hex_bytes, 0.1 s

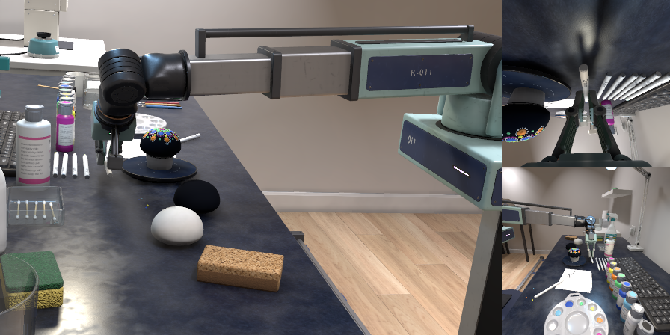R -234 381 1263, -20 77 61, -96 -1 -30, 8. Camera 419, 3 29 96, 100 -10 0

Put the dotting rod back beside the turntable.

81180081780C8027FCFFF
